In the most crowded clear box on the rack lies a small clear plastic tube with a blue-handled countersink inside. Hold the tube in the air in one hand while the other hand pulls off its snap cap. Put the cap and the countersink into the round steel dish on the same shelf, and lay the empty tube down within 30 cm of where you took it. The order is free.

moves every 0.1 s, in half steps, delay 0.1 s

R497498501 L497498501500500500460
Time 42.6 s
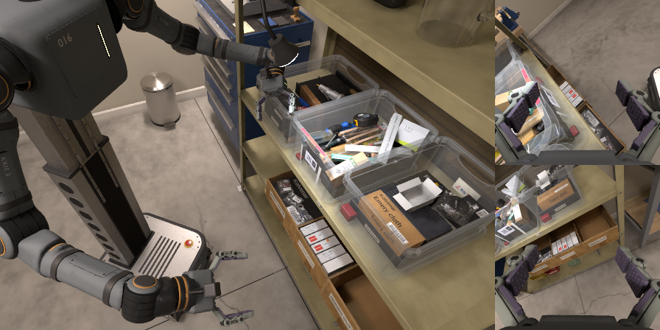C548 R502673315585545528510539408106e380646333 L525673457498544410411540522106e447632516

L496496500501506491460
L496492500502516478460
L493488500503530460460
L493486500504540446460
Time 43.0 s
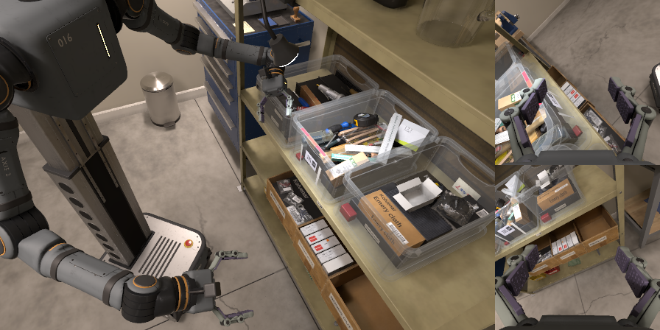C548 R502673315585545528510539408106e380646333 L525672457496545411415545526082e447632516

L492484502504550435472
L492484502505558426500
L493482503505566419500
L495482504506568417500
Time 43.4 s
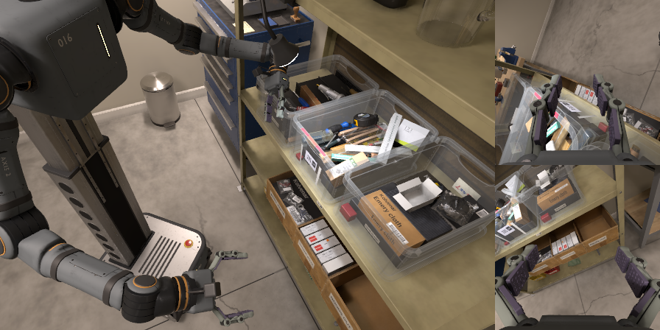C548 R502673315585545528510539408106e380646333 L524670457489550414447570547047e449631515

L500480504505572419500
L501482505506572420500
L508482507506576420500
L511484509508576421500
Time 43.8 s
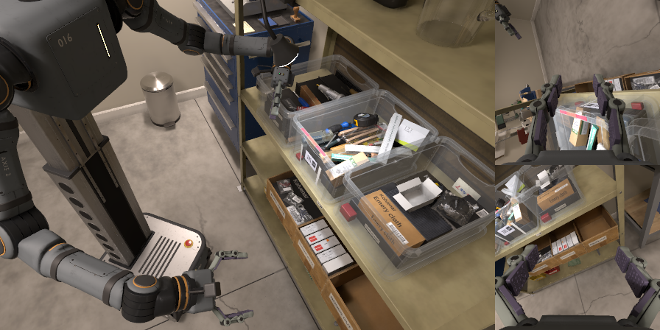C548 R502673315585545528510539408106e380646333 L524668458482560422504580561047e453631512

L517486510509578424500
L522488511510578425500
L527490509514580427500
L534490509516582428500
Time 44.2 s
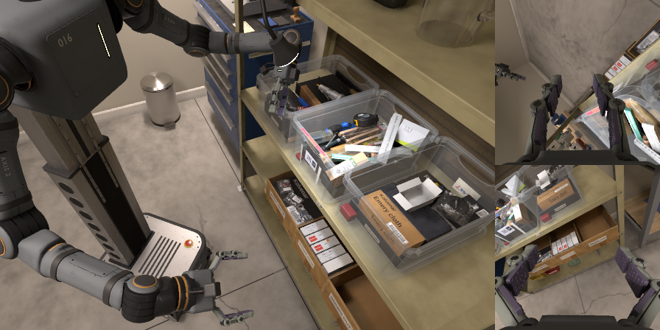C548 R502673315585545528510539408106e379646333 L528666460479573435560562550047e458630509

L540490508519582430500
L544490508521584433500
L550492507525586436500
L554494504528586438500
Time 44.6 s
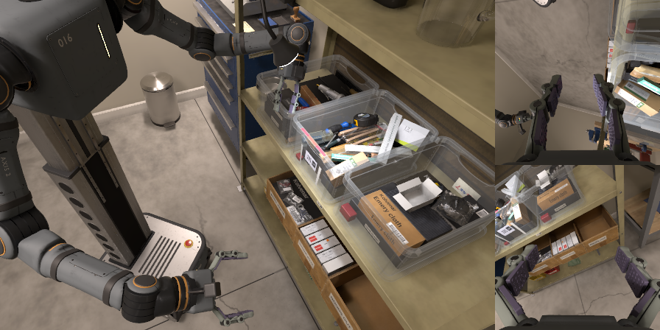C548 R502673315585545528510539408106e379646333 L534665461484586452594528518047e463630502

L559496503531588441500
L563498500534588443500
L568500499539588447500
L572502497544586450500
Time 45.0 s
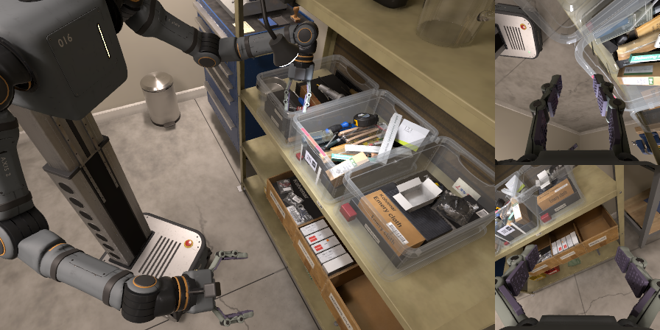C548 R502673315585545528510539408106e379646333 L544665462495596474596497472047e468630493

L575504496551586454500
L575506496555586459500
L572506497558584462500
L570508496558582465500
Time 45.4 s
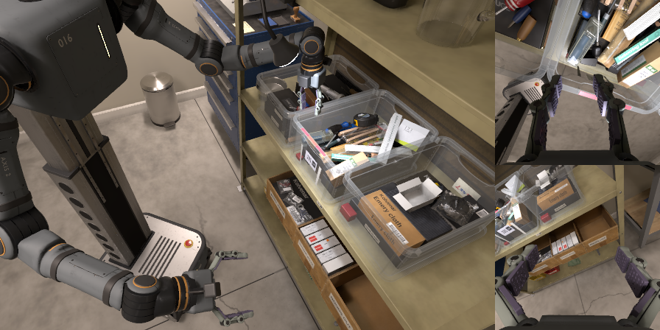C548 R502673315585545528510539408106e379646333 L557666462513599499570490429047e472630481

L563510496557574471500
L554514495554566476500
L543522498544550482500
L529534501531534488500
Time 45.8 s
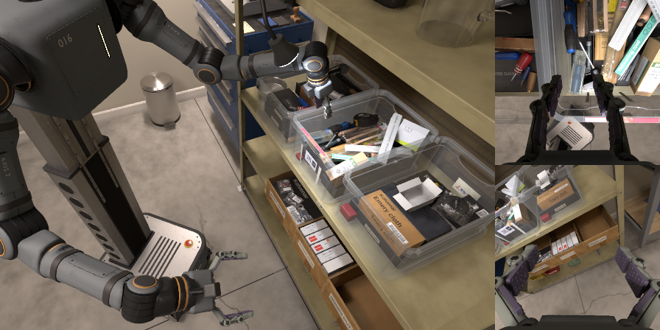C548 R502673315585545528510539408106e379646333 L567668461531593520535508407047e472631470

L517534503519518492500
L507524504509508496500
hold
hold
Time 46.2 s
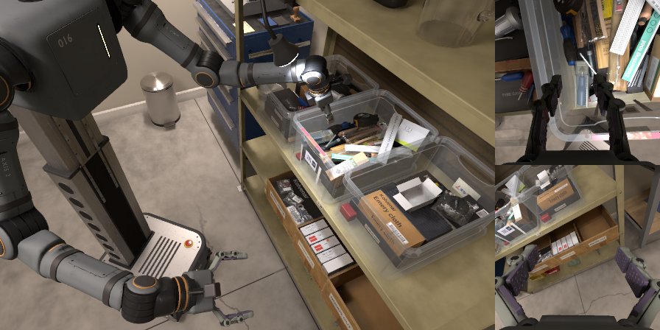C548 R502673315585545528510539408106e379646333 L570672462537589527525518405047e471632467

hold
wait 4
L496496502
hold
hold
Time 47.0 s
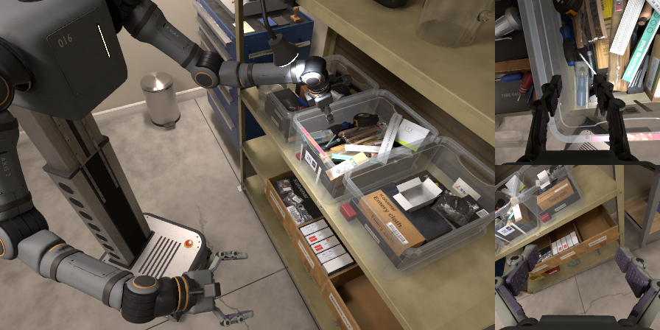C548 R502673315585545528510539408106e379646333 L570673462537589527525518405047e471632467

hold
L502526504
L509554508497500501500
L513584513
L519598516496502500500
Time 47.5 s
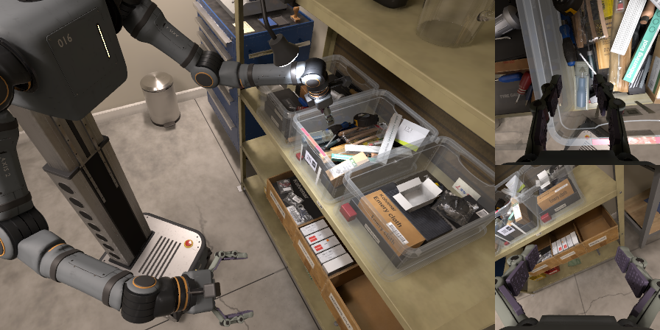C548 R501673315585545528510539408106e379646333 L571676462537589526525518405047e471632467

L519602516496502500500
L517598515
L513580513
L509562508
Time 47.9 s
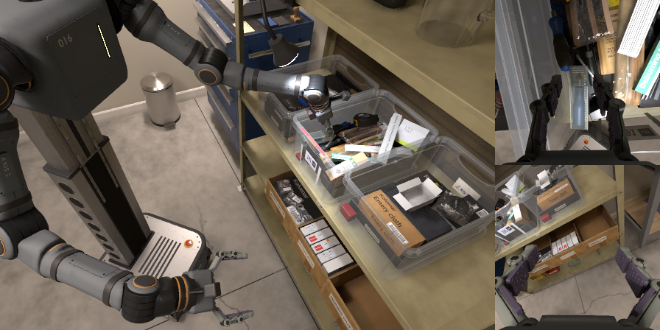C548 R502673315585545528510539408106e379646333 L575694465536590524525516404047e475627465

L504536505498500499500
L499516502
hold
hold
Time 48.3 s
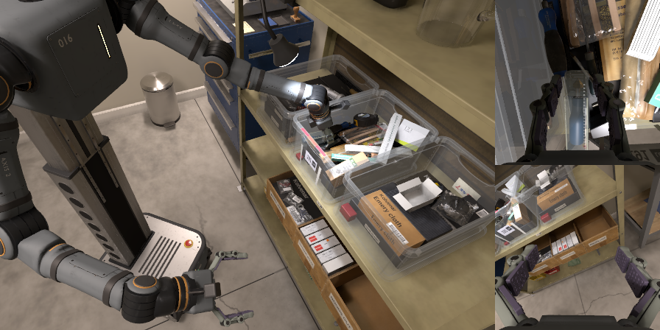C548 R502673315585545528510539408106e379646333 L576700465536590524525515404047e479622464

hold
L495496501500502500460
L495496501500502500460
L495496501500500500460
hold
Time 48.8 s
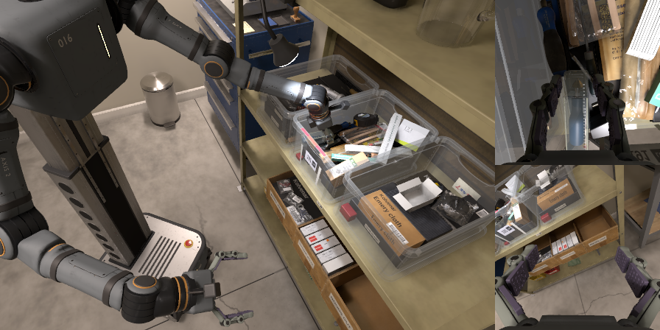C548 R502673315585545528510539408106e379646333 L576701465537590524524515404045e479622464

L495496501498500499460
hold
hold
hold
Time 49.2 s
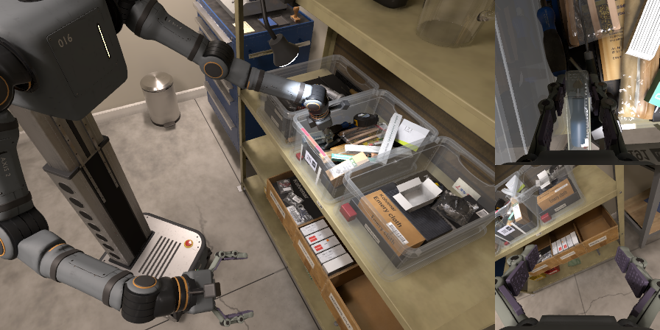C548 R502673315585545528510539408106e379646333 L576700465537590523524514404032e478623464

hold
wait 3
L493496503
L492496502
hold
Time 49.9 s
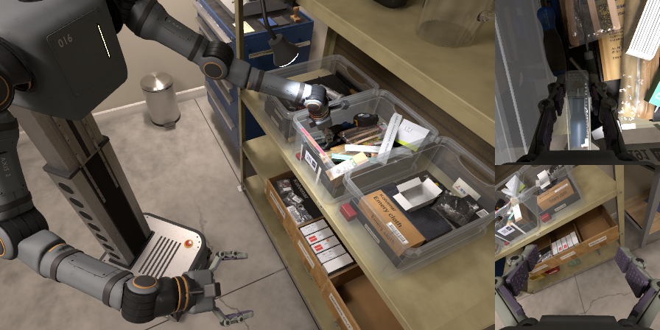C548 R502673315585545528510539408106e379646333 L576700465537590523524514404032e478623464

hold
hold
hold
R497494501 L497490501e508484495
R497480501e506482501 L497478501e508472495
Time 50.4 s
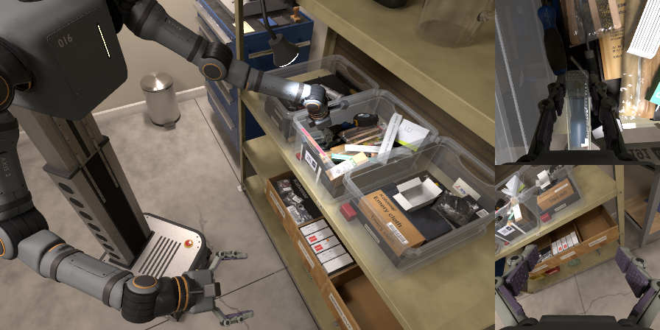C548 R502673315585545528510539408106e379646333 L575700465537590523524514404032e477624465

R497462501e506464501 L497458501e505456496
R497446501e507450500 L495444501e504446498
R497440501e506444501 L492438502e504438498
R497448501e508448502 L492444502e505438496
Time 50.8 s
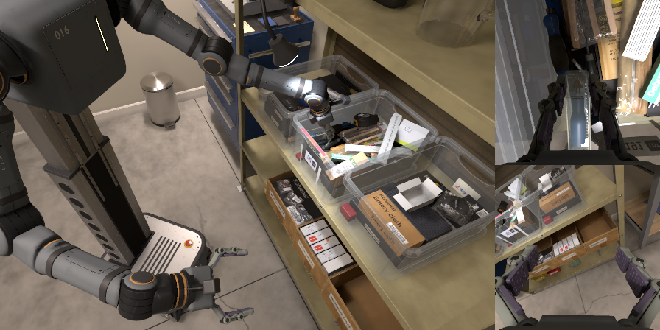C548 R502667315585545528510539409106e379642333 L576695465537590523524514404032e477620465

R497464501 L495460501e508452495
Le508470495
hold
hold
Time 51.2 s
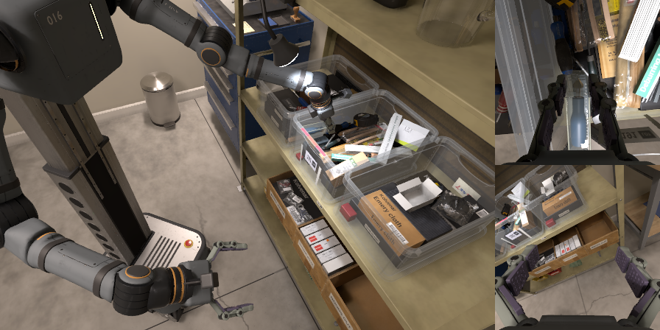C548 R501662315585545528510539408106e379635333 L576689465537590523524514404032e478612464

hold
hold
R506494513502498501460 L495488501
R518492525505496503460 L495480501
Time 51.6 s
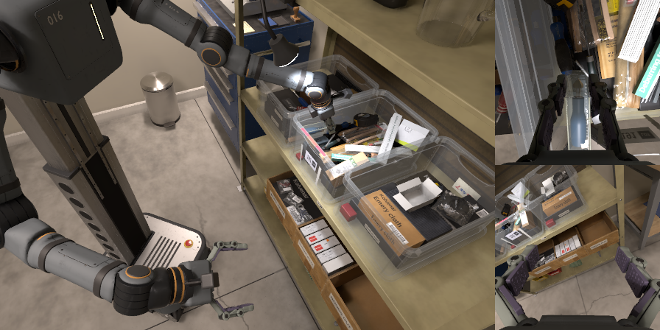C548 R502661315585545528510539408106e379635333 L576689465537590523524514404032e478612464

R531488537509492505460 L497470501
R539486544510490506500 L500462500
R544484552511490509500 L505446499
R547484558513490510500 L511428493497500501500
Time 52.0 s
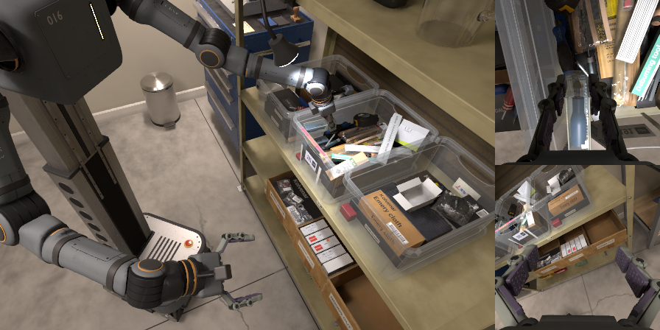C548 R508660321582546535513544411103e387636336 L576684465537590523524514404032e476614466

R551482566514488511460 L521408473488504497500
R555480571516486512462 L529400445475510494500
R560476576517486515500 L522410401462514493500
R562476579517486515500 L510430363450518493500
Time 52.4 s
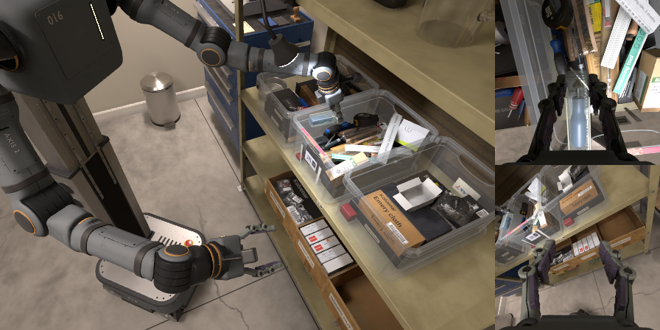C548 R515658331576548543515551416057e396636340 L580671460540591515522506403032e477613466

R561476581516486516500 L491456336446520493500
R560476583516486516500 L475470324443522489500
R558476582516486516500 L461484320444522488500
R554478581516488516500 L451490321445520486500
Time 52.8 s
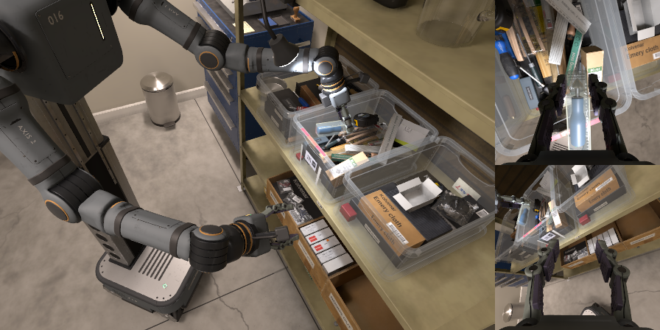C548 R526655344568550553516560422055e410632346 L580664434544588485511478403032e476614463

R548480576514488515500 L443494323448518485500
R543486568512490514500 L436492326451518485500
R536492557509492512500 L431486332455516485500
R529498548508494510500 L429482343460514485500
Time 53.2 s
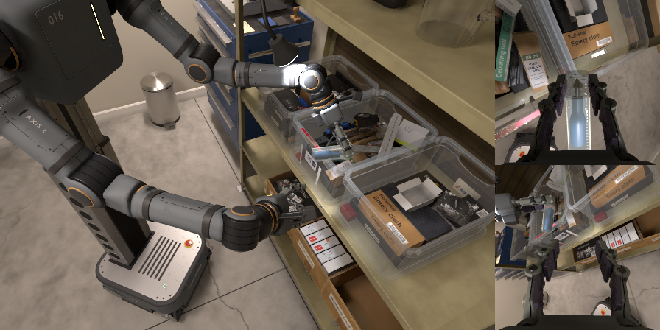C548 R534652356560551561516568428055e422626351 L572663406548576457498452412032e468622458

R521502538505496508500 L431478358465512488500
R516506531 L438476379470510491500
R515508525 L449478402476508493500
R512508519 L458482426483506494500
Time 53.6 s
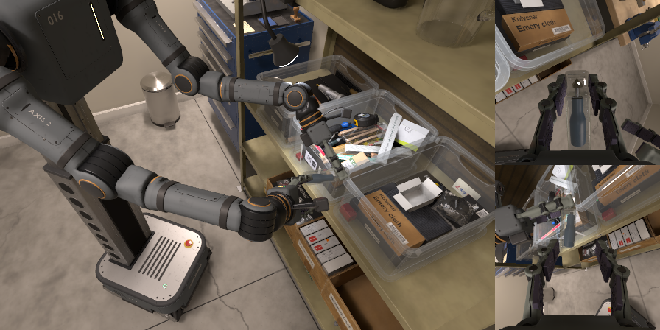C548 R538653362556552564514570430055e428621353 L563660384550563441489437423032e460627450

R507506511 L472488453489504496500
R502504508
R500500504500500500500 L492494493
hold
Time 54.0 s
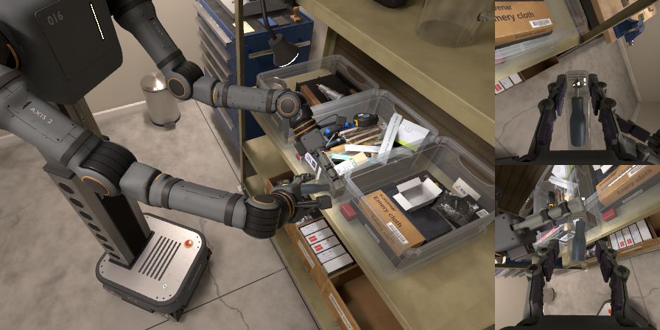C548 R540654364556552564514570430055e430619354 L559659376550558436486433428032e456628446

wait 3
R496496500
R493494500 L500498500
R492492502
hold
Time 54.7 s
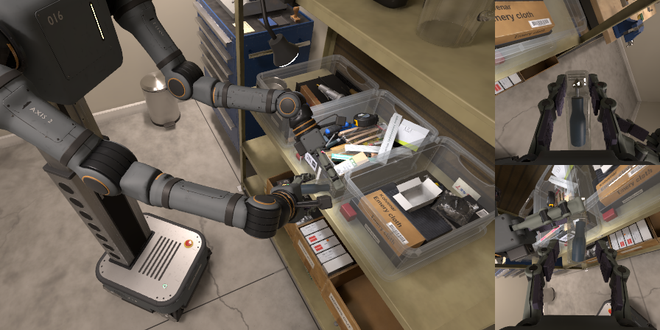C548 R540654364556552564514570430055e430619354 L559659376550558436486432428032e456628446

hold
hold
hold
R503510514 L492496502
R511522528 L486496503
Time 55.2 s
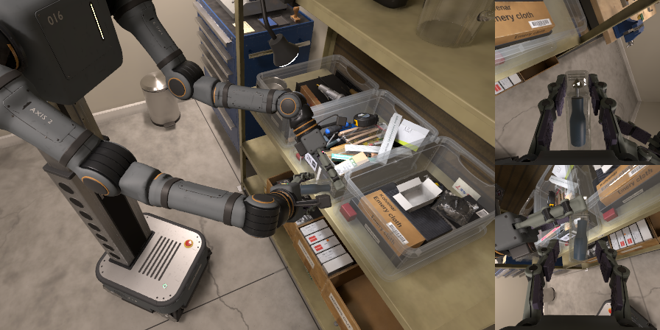C548 R539654364556552564514570430055e430620354 L559659376550558436486432428032e456628446

R516532540 L481496505
R518534544500500500500 L481498505
R515530542 L482498503
R512526535 L485498502
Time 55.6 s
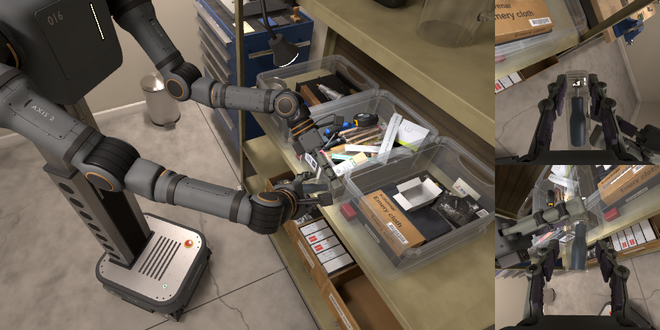C548 R542659370556552565514571431055e433617357 L557659376550558436486433428032e453630446

R505516522
hold
hold
R496496502500500500460
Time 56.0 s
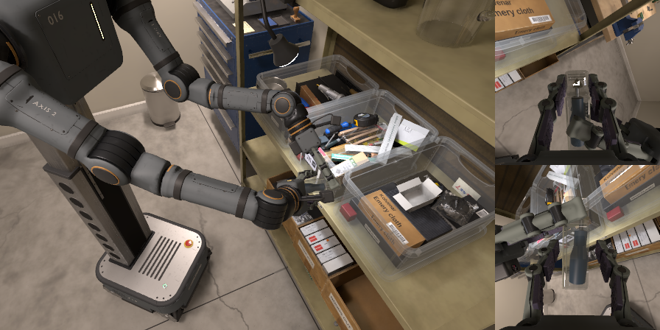C548 R544662373556552565514571431055e435615358 L556659376550558436486432428032e453630447

R496496502500500500460
R496496502500500500460
R496496500500500500460
R496496500500500500464
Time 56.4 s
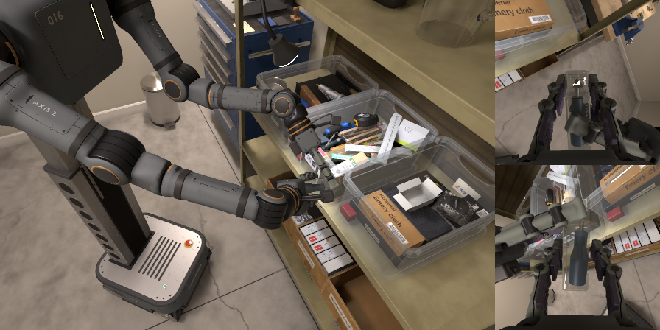C548 R544662374556552565514571431036e435615358 L556659376550558436486432428032e452630447

hold
hold
hold
L499488509
L501480517
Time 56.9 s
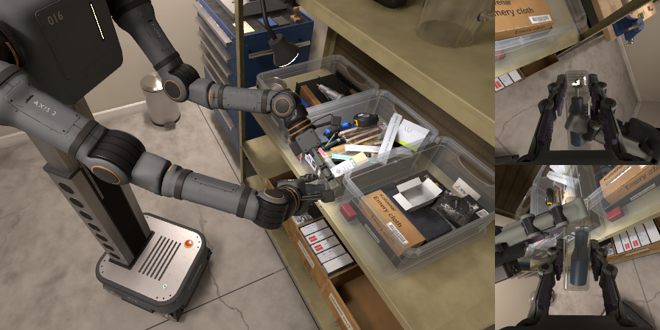C548 R544662374556552565514571431033e435615357 L556659376550558436486433427032e453630446

L508470526
L510464530
L510466527
hold
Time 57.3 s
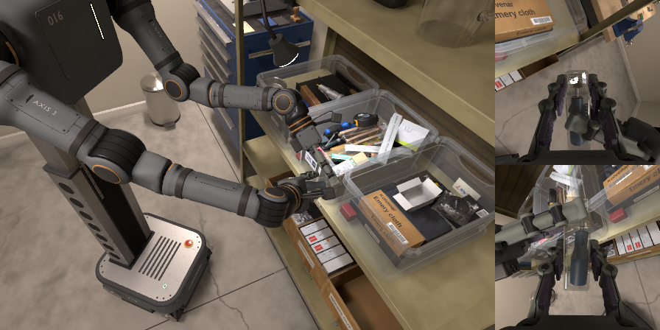C548 R545661375556551566516571432033e435615358 L556657378550558436486432428032e453630447

L506476517
hold
R487514483499506506500
hold
hold
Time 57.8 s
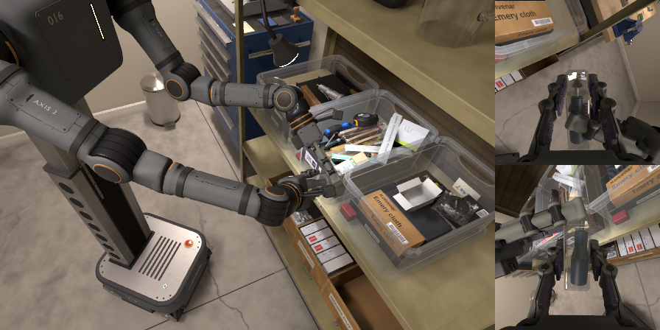C548 R545660376556550566518571432033e436614358 L557656379549559436487432428032e454630448

hold
L508474519
L511472521
hold
L509472520499500497500
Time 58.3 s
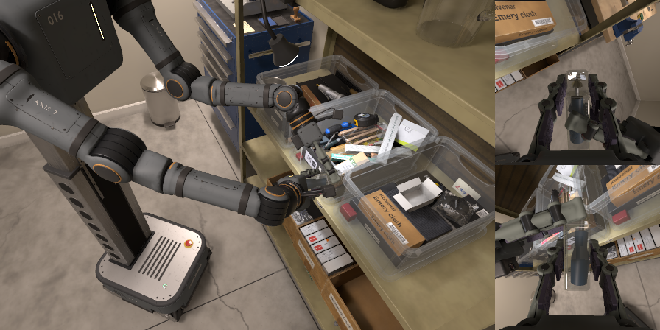C548 R545660376556550566518571432034e435614358 L557656379549559436487432428032e454630448

hold
hold
hold
hold
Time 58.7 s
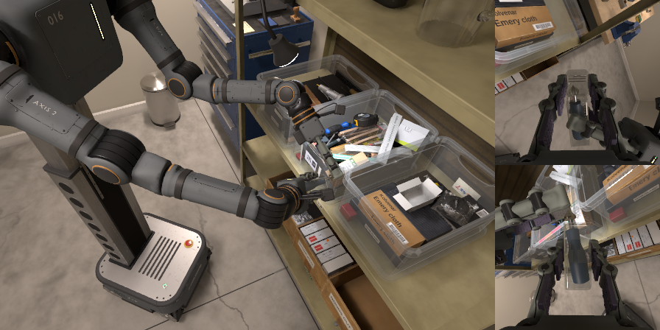C548 R544662375555551566516571432033e435615358 L558653380549558435486432428031e455630449

L506504494
L518514483
L542514476
L561510483
L553508527503496507500
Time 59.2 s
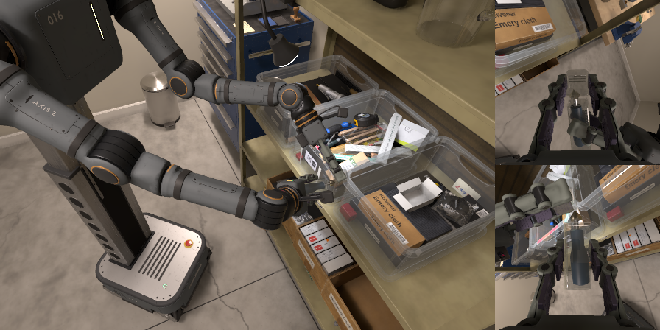C548 R544662373556552564514571431033e435615357 L561655378550558436486432428031e458628448

L528512578508494514500
L489524624511492521500
L457532649513492524500
L434538656518494525500
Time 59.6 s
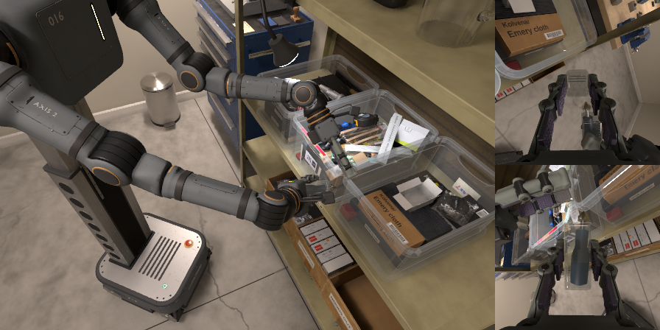C548 R545663373556552565514571431033e435615357 L567658387548563439492434426031e463625452

L421542655520496526500
L414544651522496525500
L408546650525494524500
L405546650526494523500
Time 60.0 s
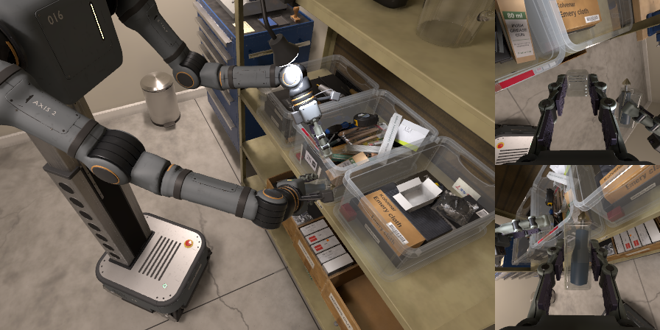C548 R544662374556552565514571431033e435615357 L556664411541574447503441420031e456633468

L403544649529494522500
L403544649530494520500
L405544650532492521500
L407544652533492520500
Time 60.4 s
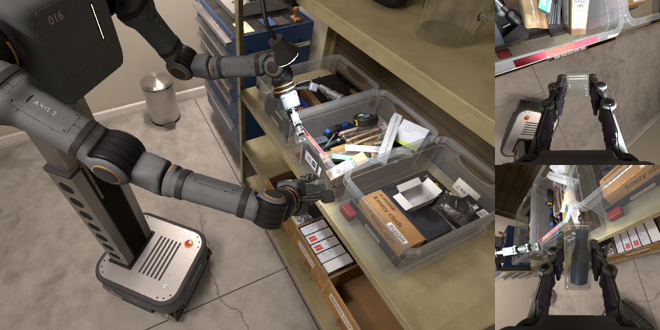C548 R544662374556552565514571431033e435615357 L541671435533585460512454412031e446636486

L408544653534490521500
L410542654535490519500
L409542655537490520500
L409542655537490520500
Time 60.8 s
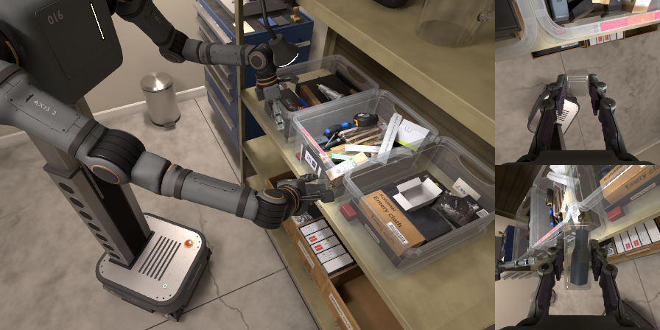C548 R544662374556552565514571431033e435615357 L526679459525594477521472406031e438631507

L409542655537490520500
L412542657539488521500
L414538658539488521500
L419536661540488519500
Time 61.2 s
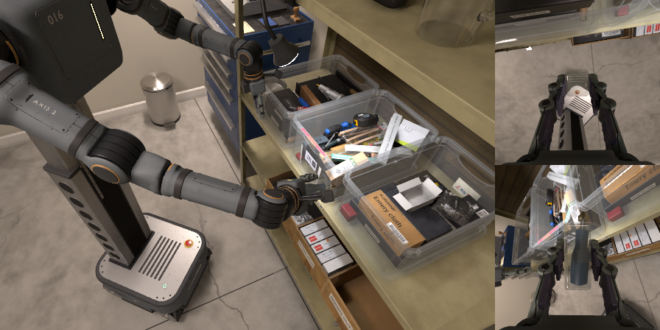C548 R544662374556552565514571431033e435615357 L512686484515599498528493404031e432619525

L424530665541488518500
L433526670540486515500
L443520673539486512500
L459512676536486506500
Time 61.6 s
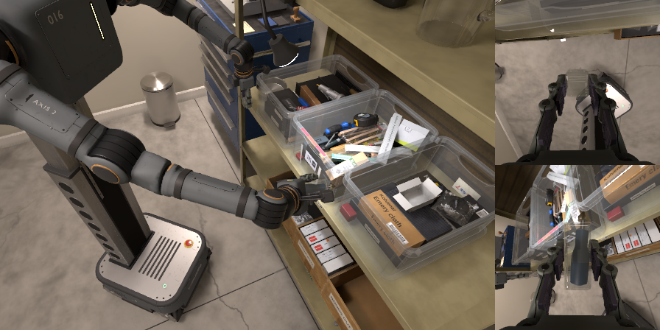C548 R544662374556552565514571431033e435615357 L500692509505598519535517408031e432603536

L480504677535486500500
L510496674529482487500
L542492667524478475500
L575488655514470457500
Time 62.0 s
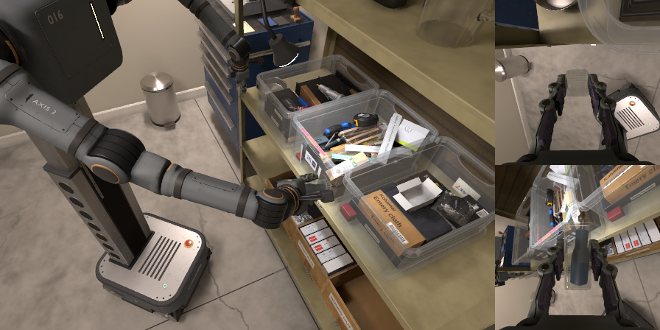C548 R544662374556552565514571431033e435615357 L495694538501593538542534416031e436589540

L599488641506464443500
L613496622499458432500
L611508602494456429500
L591526573494464436500
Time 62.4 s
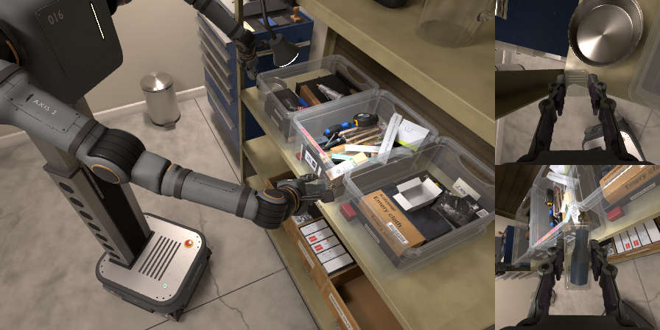C548 R544662374556552565514571431033e435615357 L509693562516588544564525428031e436591539

L565538546497472451500
L539542524500484469500
L521540508502492485500
L509526501
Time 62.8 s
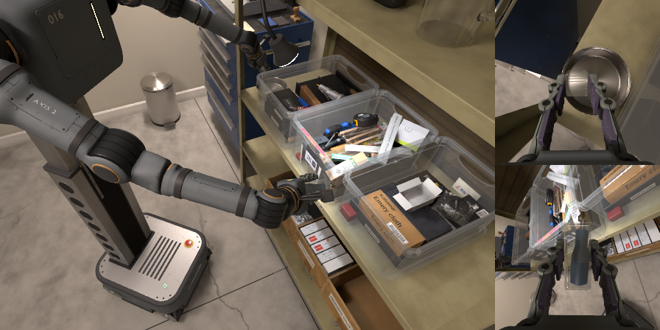C548 R544662374556552564514571431033e435615357 L522698573533582547580502440031e435608532

hold
L499504495
hold
hold
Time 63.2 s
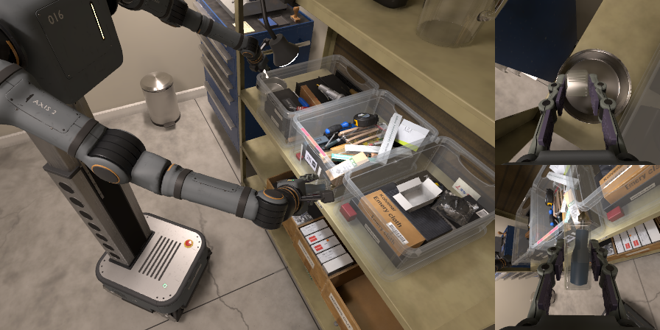C548 R544662374556552565514571431033e435615357 L523702574534581548581500441031e436613528

hold
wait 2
L496496495
hold
hold
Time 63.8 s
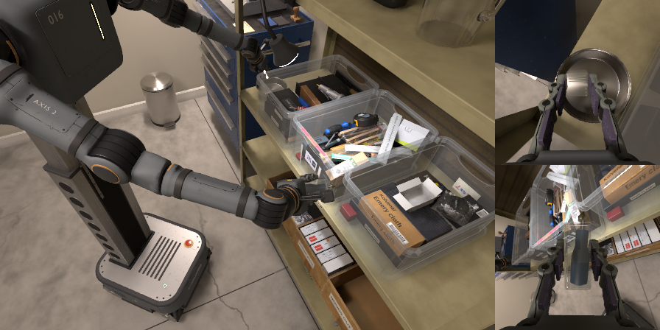C548 R544662374556552565514571431033e435615357 L523702573534581548581500441031e436613528

hold
L502516501502506497500
L506538506505512496500
L509558505508518495500
L509564505509520496500
